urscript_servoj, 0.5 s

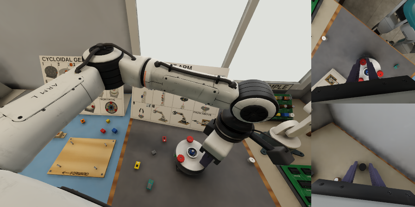R joints 85 49 -114 35 -91 41 38, 644 -670 21, 43 -40 -81, -67 -74 0, 44. L joints 94 -2 -92 94 94 -87 156, 346 -88 95, 0 0 -100, -86 50 0, 24. Torso joints 320. Base. Head 18 44. Camera 148 26 493, 69 22 -69, 31 -95 0
servoj([1.4862, 0.8628, -1.9969, 0.6133, -1.5858, 0.7089, 0.6702]) # right
rq_move(167) # right
servoj([1.6437, -0.0305, -1.6104, 1.6488, 1.6428, -1.5226, 2.7180]) # left
rq_move(208) # left
set_torso([0.320])
set_base([0.000, 0.000, 0.0000])
set_head([0.3127, 0.7603])

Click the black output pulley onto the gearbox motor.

servoj([1.4863, 0.8662, -1.9928, 0.6137, -1.5816, 0.7061, 0.6561]) # right
rq_move(254) # right
servoj([1.6324, -0.0361, -1.6015, 1.6416, 1.6326, -1.5359, 1.8117]) # left
rq_move(253) # left
set_torso([0.318])
set_head([0.3112, 0.7603])
